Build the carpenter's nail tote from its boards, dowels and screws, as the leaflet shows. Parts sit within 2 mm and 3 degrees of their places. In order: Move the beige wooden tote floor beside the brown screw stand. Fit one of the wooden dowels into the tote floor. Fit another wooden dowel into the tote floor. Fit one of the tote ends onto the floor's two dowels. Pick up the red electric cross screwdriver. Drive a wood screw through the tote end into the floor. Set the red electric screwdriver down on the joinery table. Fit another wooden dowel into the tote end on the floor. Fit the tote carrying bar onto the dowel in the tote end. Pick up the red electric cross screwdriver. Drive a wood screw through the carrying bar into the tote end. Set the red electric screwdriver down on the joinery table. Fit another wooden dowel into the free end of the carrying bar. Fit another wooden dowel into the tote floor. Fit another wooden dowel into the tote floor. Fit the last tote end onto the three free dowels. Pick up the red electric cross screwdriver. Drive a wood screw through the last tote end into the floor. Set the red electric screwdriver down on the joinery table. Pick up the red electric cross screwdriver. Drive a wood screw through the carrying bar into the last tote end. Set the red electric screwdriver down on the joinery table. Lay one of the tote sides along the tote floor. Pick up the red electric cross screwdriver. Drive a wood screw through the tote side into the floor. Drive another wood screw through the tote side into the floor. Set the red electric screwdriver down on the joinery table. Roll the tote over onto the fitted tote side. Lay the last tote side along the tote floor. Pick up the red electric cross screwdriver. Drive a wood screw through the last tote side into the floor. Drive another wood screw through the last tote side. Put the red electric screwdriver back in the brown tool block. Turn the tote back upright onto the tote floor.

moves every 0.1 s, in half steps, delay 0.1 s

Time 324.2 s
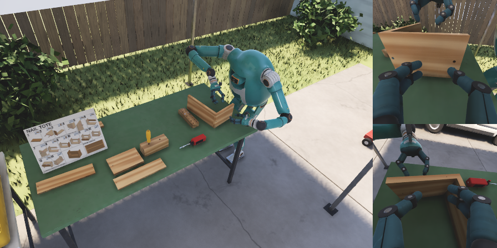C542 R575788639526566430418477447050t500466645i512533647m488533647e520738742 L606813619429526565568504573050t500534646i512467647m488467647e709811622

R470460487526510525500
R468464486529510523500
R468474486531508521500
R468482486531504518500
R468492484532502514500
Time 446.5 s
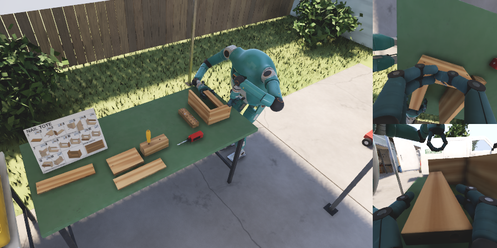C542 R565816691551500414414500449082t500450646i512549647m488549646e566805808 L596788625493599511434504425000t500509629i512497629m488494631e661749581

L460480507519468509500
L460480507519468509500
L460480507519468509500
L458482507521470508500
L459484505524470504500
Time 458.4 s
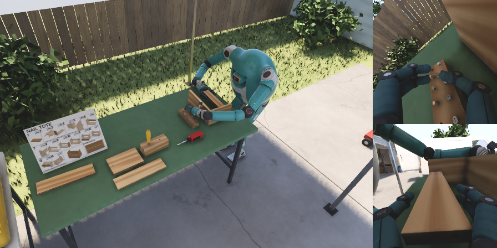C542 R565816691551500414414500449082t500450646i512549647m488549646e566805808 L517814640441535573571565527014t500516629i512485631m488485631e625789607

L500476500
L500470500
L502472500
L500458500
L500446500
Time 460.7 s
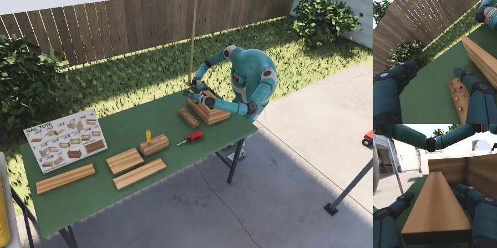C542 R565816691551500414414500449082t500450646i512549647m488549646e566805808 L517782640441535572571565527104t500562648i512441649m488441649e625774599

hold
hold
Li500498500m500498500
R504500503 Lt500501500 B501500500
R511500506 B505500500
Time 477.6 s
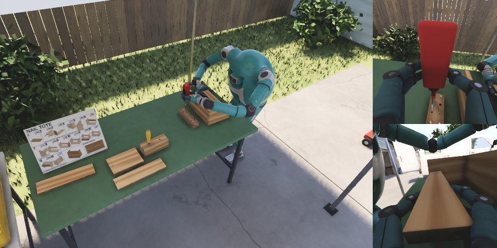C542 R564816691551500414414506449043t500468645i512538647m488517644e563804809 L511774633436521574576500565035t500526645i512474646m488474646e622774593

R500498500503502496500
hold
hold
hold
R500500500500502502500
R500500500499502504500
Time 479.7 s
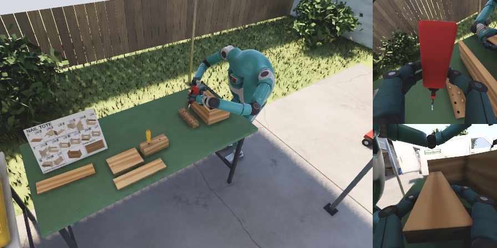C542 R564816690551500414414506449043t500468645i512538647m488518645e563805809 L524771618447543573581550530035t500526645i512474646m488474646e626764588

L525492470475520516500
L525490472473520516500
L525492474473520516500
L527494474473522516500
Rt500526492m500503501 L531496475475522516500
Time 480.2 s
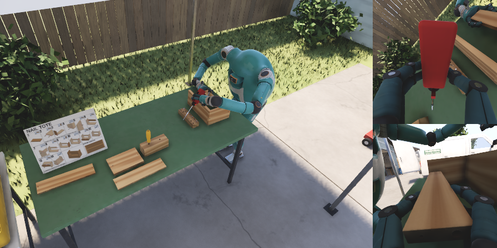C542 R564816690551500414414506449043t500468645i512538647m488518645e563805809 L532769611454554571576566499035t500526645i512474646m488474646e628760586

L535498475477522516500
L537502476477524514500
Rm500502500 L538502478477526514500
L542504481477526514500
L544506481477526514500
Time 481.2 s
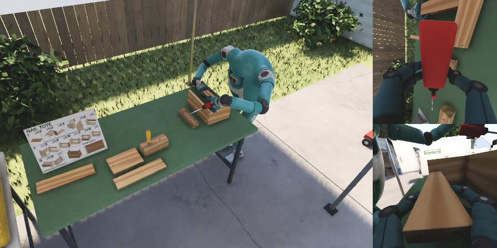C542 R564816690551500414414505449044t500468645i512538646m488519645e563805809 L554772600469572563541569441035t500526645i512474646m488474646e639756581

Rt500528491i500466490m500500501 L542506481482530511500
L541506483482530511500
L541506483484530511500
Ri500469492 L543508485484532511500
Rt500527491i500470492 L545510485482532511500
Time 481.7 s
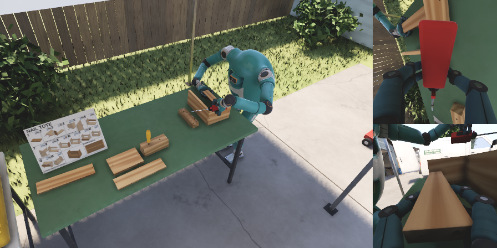C542 R564816690551500414414506449043t500468645i512538647m488519646e563805809 L565775595478579558514561422035t500526645i512474646m488474646e645756580

L545510485484530511500
Rt500526492m500501500 L551512486486530510500
Ri500468491 L555516489486532508500
L559518490486534508500t500462482i500533485m500533485e543496495
L560520492486534508500e548488494
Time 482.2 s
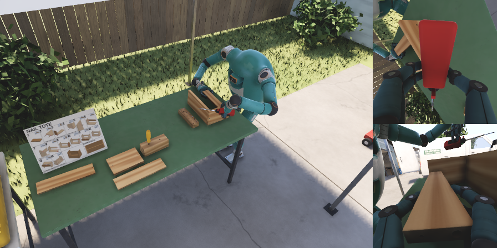C542 R564816690551500414414505449044t500468645i512538646m488519646e563805809 L580779592487585551483549414035t500526645i512474646m488474646e655756578

L560520492486534508500e554478495
L560522494487534506500e553474497
L560518494488534508500
L560522492489534506500
L560520492491536507500
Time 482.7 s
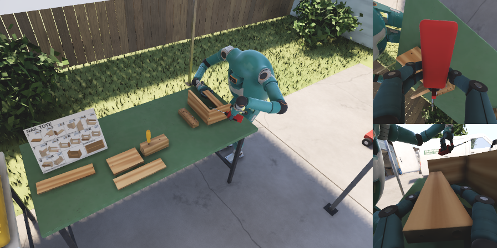C542 R564816690551500414414505449044t500468645i512538646m488519646e563805809 L596785590496590543453537420035t500527645i512475646m488475646e670750578

L558520492491536505500
L558520492491536503500
L560520494491536503500
L560520494493536503500
L558520494493536503500
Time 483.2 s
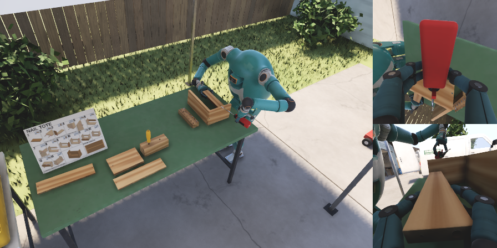C542 R564816690551499414414505449044t500468645i512538646m488519646e563805809 L613791588506593536427529438035t500527645i512475646m488475646e682746580

L552518495493532503500
L541514495493524503500
L523506496496514501500
hold
L500498500500500500500
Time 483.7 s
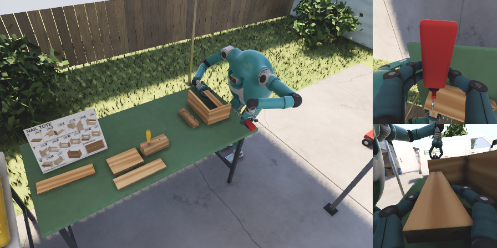C542 R564816690551499414414506449044t500468645i512538646m488519646e563805809 L621795587511595530416525451035t500527645i512475646m488475646e688740582

hold
hold
L501512506
L502526513
L503536517498500500500
L503538519
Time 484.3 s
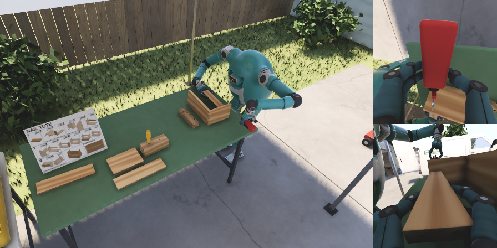C542 R564816690551500414414506449044t500468645i512538646m488519646e563805809 L622799588511595530416525451035t500527645i512475646m488475646e689740583

L503540521
L503542521498498500500
L503542521
L503540521498500498500
L501536516
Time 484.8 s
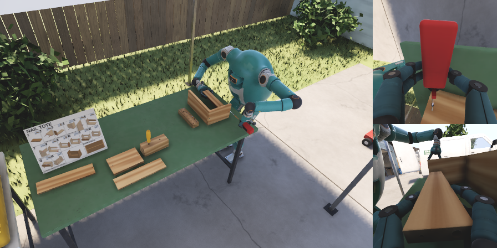C542 R564816690551500414414505449044t500468645i512538646m488519646e563805809 L622811594511595529417525450035t500527645i512475646m488475646e689745582

L502528513498500500500
L501514508
hold
L500498500
hold
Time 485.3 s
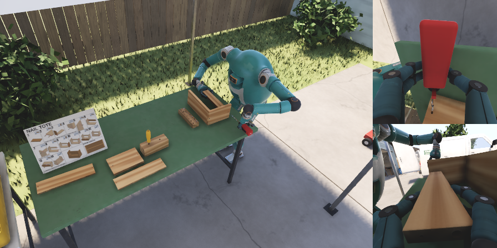C542 R564816690551500414414505449044t500468645i512538646m488519646e563805809 L622816596511595528417525450035t500527645i512475646m488475646e689747582

hold
L497498506
L494498513
L491498515
L491498515
L494498511498502500500
L497500508
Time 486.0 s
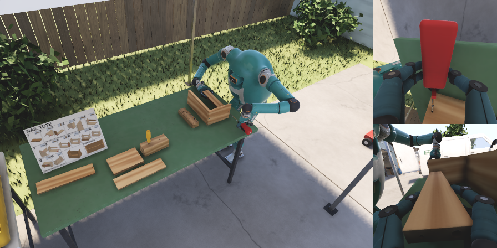C542 R564816690551500414414506449044t500468645i512538646m488519646e563805809 L621816599511595528417525450035t500527645i512475646m488475646e688750581

L497500506
L497500506
L497500506
L497498508
Ri500469491m500502500 L497498508
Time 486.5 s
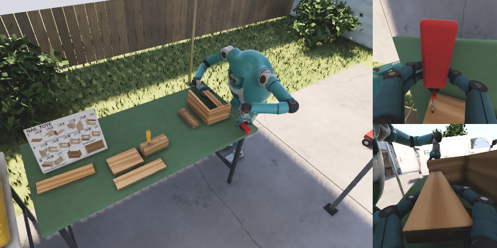C542 R564816691551500414414506449044t500468645i512538646m488519646e563805809 L620816601512595527417525450035t500527645i512475646m488475646e687751581

L497498508
L497498508
Rt500527491i500467490m500500501
Ri500464489m500499500
hold
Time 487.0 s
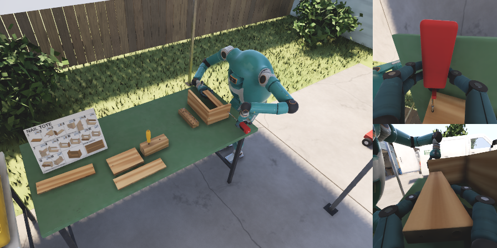C542 R564816691551499414414506449044t500468645i512538646m488520646e563805809 L619816602512595528417525451035t500527645i512475646m488475646e686752581

Ri500467491
L500498500
L497498504t500460481i500533485
Ri500466490m500501500 L495498507
L494498511
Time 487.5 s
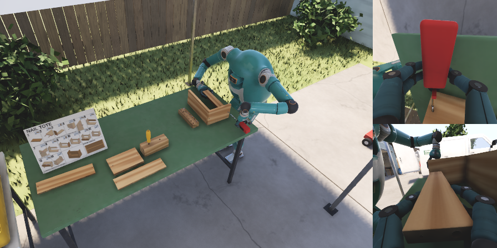C542 R564816691551499414414505449044t500468645i512538646m488520646e563805809 L619816603512595527417525451035t500527645i512475646m488475646e686752581

L494498511e492500499
R503500496 L494498509
R503500494 L497498508
R503500494m500499500 L497500508
R505498493 L494496509
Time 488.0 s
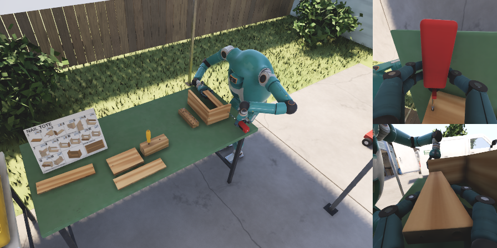C542 R564816690550499414414505450044t500468645i512538646m488520645e564805809 L618817604512596527417525450035t500527645i512475646m488475645e685753581

Ri500468491 L494496511502500500500
R508498491i500469492 L494498513
R510498488 L491498515
L491496517
R510498488i500470494m500489495 L491496517t500458477i500531487m500531488
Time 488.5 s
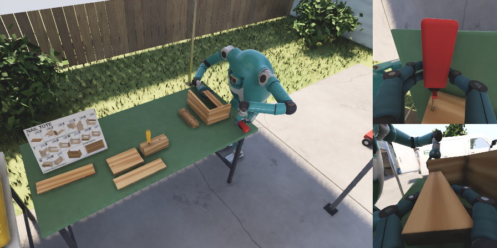C542 R564816690550500414414505450044t500468645i512538646m488520645e564805809 L618816605513595527417525450035t500527645i512475646m488475645e684754580

hold
R512498488502500500500 L491498517
Rm500496498
hold
R510498488500500498500
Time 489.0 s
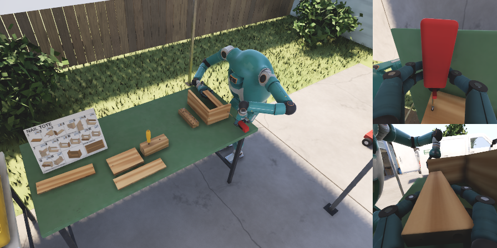C542 R564816690551500414414506450040t500468645i512538646m488512642e563805809 L617816605513595527417525450035t500527645i512475646m488475645e683754580

L493498515
L493498515
hold
hold
L491496515
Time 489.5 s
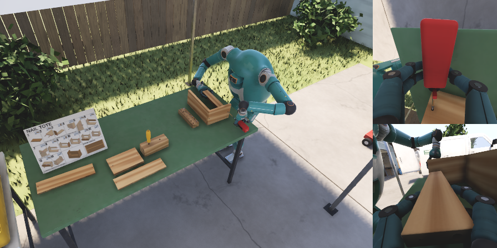C542 R564816690551500414414506449040t500468645i512538646m488512642e563805809 L617817606513595527417526450035t500527645i512475646m488475645e683754580

R510496488502500498500
hold
hold
L494498513
R510498488500502498500 L494498513
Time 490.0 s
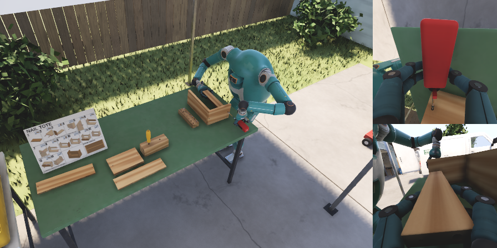C542 R564816690551500414414507449040t500468645i512538646m488512641e563804809 L617816606513595527417526450035t500527645i512475646m488475645e683755580

hold
L494498513
hold
hold
hold
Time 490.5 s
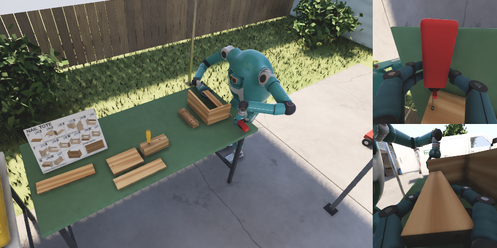C542 R564816690551500414414507449040t500468645i512538646m488512641e563805809 L617816606513595527417526450035t500527645i512475646m488475645e683755580

hold
hold
hold
hold
hold
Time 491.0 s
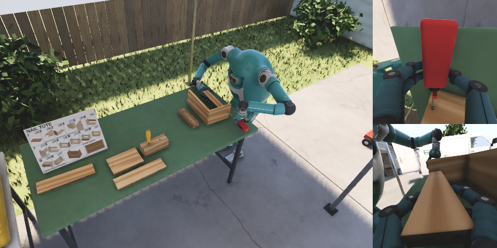C542 R564816690551500414414507449040t500468645i512538646m488512641e563805809 L617816606513595527417526450035t500527645i512475646m488475645e683755580

hold
hold
hold
hold
hold
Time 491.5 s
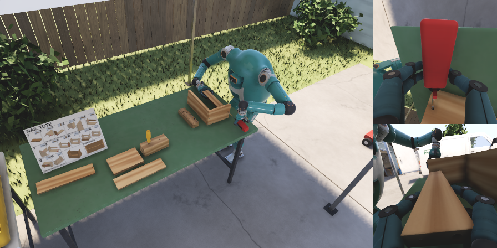C542 R564816690551500414414507449040t500468645i512538646m488512641e563805809 L617816606513595527418526450035t500527645i512475646m488475645e683755580

hold
hold
hold
hold
hold
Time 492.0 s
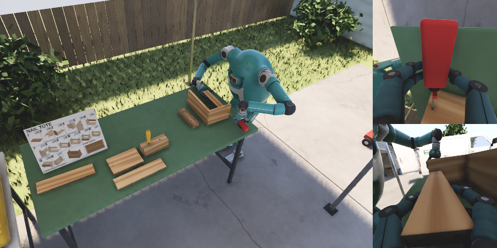C542 R564816690551500414414507449040t500468645i512538646m488512641e563805809 L617816606513595527418526450035t500527645i512475646m488475645e683755580

hold
hold
hold
hold
hold
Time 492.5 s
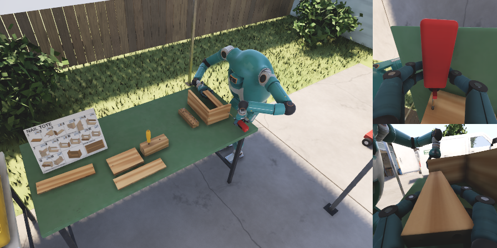C542 R564816690551500414414507449040t500468645i512538646m488512641e563805809 L617816606513595527418526450035t500527645i512475646m488475645e683755580

hold
hold
hold
hold
hold
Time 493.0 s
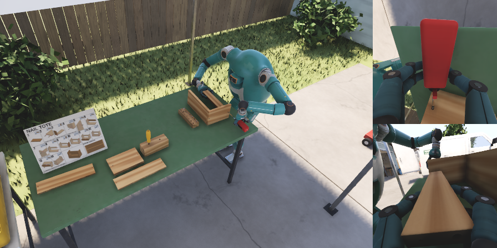C542 R564816690551500414414507449040t500468645i512538646m488512641e563805809 L617816606513595528418526450035t500527645i512475646m488475645e683755580

hold
hold
L494498511
R510498488503500496500 L492498511
R510498488503500494500 L492498513
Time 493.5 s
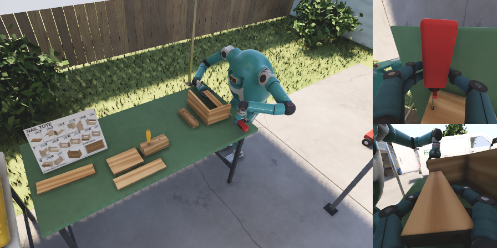C542 R564816690551500414414508449040t500468645i512538646m488512641e563804809 L617817606513595527418526450035t500527645i512475646m488475645e683755580

R510496488
R511496486503502494500 L491498515503504505500
L489498514
R511498486501500496500
hold
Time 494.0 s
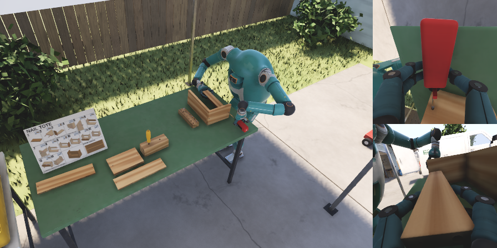C542 R564816689551500414414511449040t500468645i512538646m488512641e562804809 L616817606514595528417526451035t500527645i512475646m488475645e682756580

L491496517
R510496488
hold
R511496486501502496500 L491498517
hold
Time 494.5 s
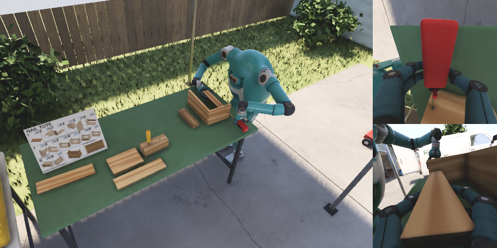C542 R564816689551500414414511449040t500468645i512538646m488512641e562804809 L616817607514595528417526451035t500527645i512475646m488475645e682756580

L489496516
L489496518
hold
hold
hold
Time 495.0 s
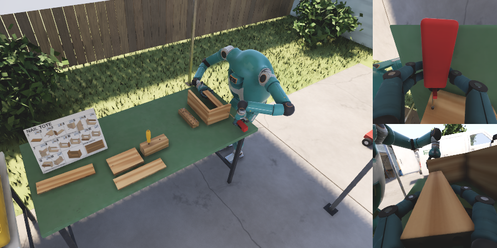C542 R564816689551500414414512449040t500468645i512538646m488512641e562804809 L616817607514595528417526451035t500527645i512475646m488475645e681756580

hold
hold
hold
hold
hold
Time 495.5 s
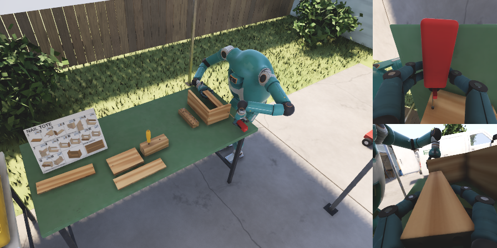C542 R564816689551500414414512449040t500468645i512538646m488512641e562804809 L616817607514595528417526451035t500527645i512475646m488475645e681756580

hold
hold
hold
hold
hold
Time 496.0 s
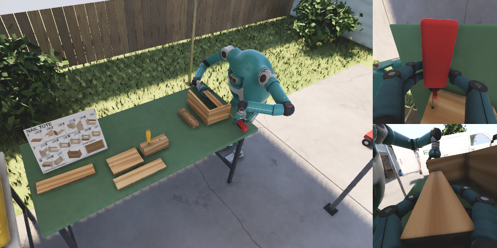C542 R564816689551500414414511449040t500468645i512538646m488512641e562804809 L616817607514595528417527451035t500527645i512475646m488475645e681756580

hold
hold
hold
hold
hold
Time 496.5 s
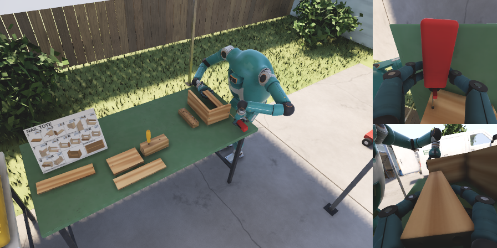C542 R564816689551500414414511450040t500468645i512538646m488512641e562804809 L616817607514595528417527451035t500527645i512475646m488475645e681757580

hold
hold
R510498488
hold
hold
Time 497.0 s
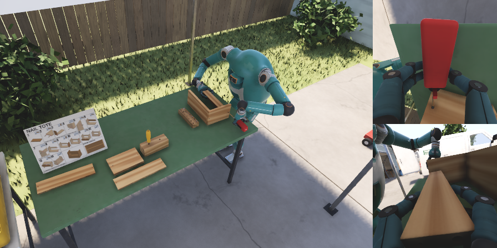C542 R564816689551500414414511450040t500468645i512538646m488512641e562804809 L616817607514595528417527451035t500527645i512475646m488475645e681757580

R511496486503500494500
L491496515
R511496486501502494500
R513498484501502494500 L489498516
R513496484503502492500 L489498518
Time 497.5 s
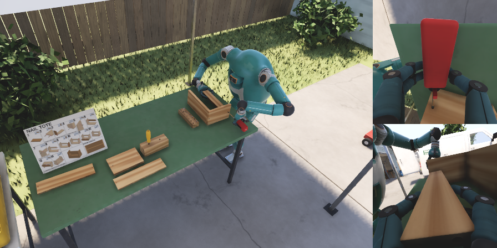C542 R564816689551501414415514450040t500468645i512537646m488511641e562804809 L615817608514595528417527451035t500527645i512475646m488475645e681757580

R513496484
L489496518
hold
R513496484501502494500
hold
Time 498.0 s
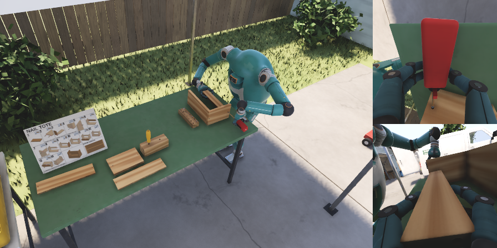C542 R564816689551501414415516450040t500468645i512537646m488511641e562804809 L615817608514595528417527451035t500527645i512475646m488475645e681757580

L489496518
R513498484
hold
L489498518
hold
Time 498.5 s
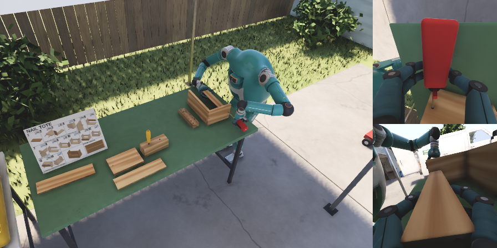C542 R564816689551501414415516450040t500467645i512537646m488511641e561804809 L615817608514595528417527451035t500527645i512475646m488475645e680757580

hold
R513496484501502494500 L489496518
hold
hold
L489496518
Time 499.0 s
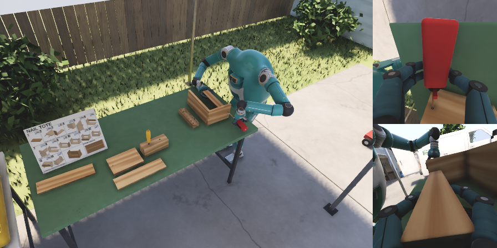C542 R564816689551501414415517450040t500467645i512537646m488511641e561803809 L615817608514595528417527451035t500527645i512475646m488475645e680757580

hold
hold
hold
L489496518
hold
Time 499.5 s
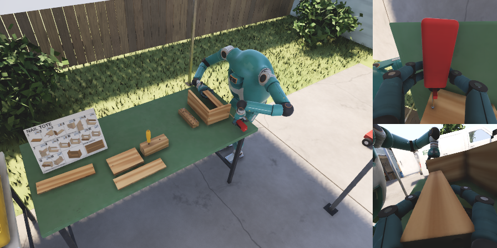C542 R564816689551501414415517450040t500467645i512537646m488511641e561803809 L615817608514595528417527451035t500527645i512475646m488475645e680758580

hold
hold
L489498518
hold
L489496518
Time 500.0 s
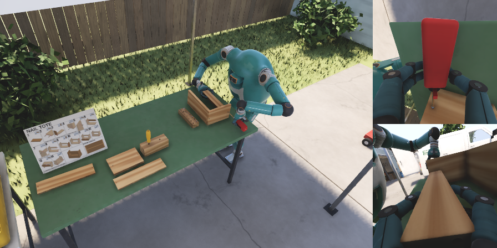C542 R564816689551501414415517450040t500467645i512537646m488511641e561803809 L615817608514595528417527451035t500527645i512475646m488475645e680758580

hold
L489496518
hold
L489496518
hold
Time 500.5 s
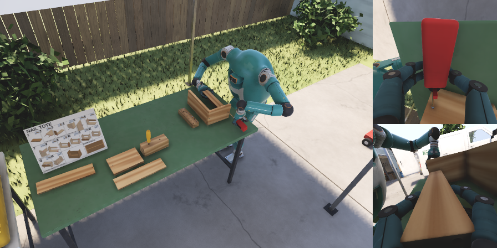C542 R564816689551501414415517450040t500467645i512537646m488511641e561803809 L615817609514595528417527451035t500527645i512475646m488475645e680758580

L488496520
hold
hold
hold
hold
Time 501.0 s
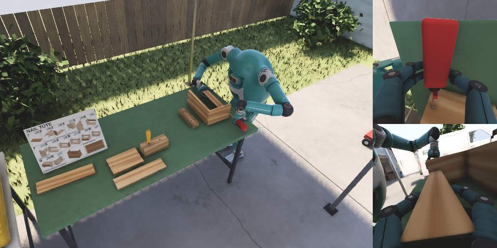C542 R564816689551501414415517450040t500467645i512537646m488511641e561803809 L615817609515595528417527451035t500527645i512475646m488475645e680758580

hold
hold
L487496518
hold
L488496520
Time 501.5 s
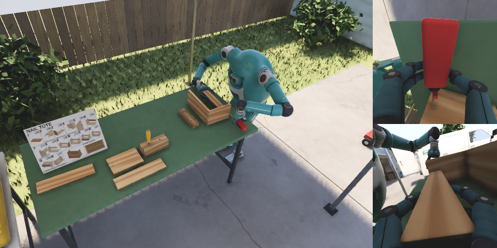C542 R564816689551501414415518450040t500467645i512537646m488511641e561803809 L615817609515595528417527451035t500527645i512475646m488475645e679758580

hold
hold
hold
hold
hold
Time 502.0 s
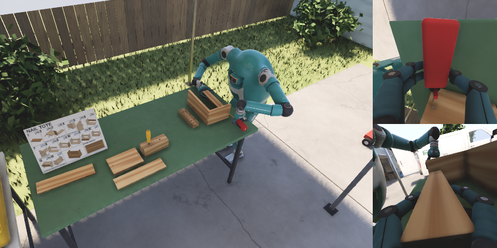C542 R564816689551501414415518450040t500467645i512537646m488511641e561803809 L615817609515595528417527451035t500527645i512475645m488476645e679758580

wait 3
L486498520503502509500
hold
R515496482
L486496520
hold
L486496520
